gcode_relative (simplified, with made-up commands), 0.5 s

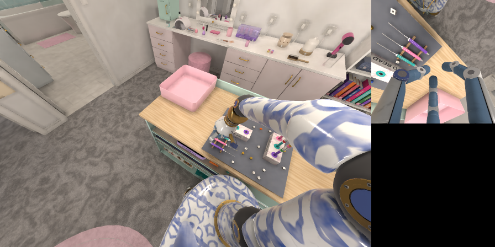R 334 225 169, 1 20 -98, -23 95 19, 24, tips 0 -15 147, 25 14 147, -14 8 146. Base. Camera -1 190 715, 47 31 -83, 55 -83 0

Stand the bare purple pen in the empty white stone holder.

G91 G1 X25.5 Y-30.7 Z-82.6 A9.8 B-5.0 C12.2 S23.6
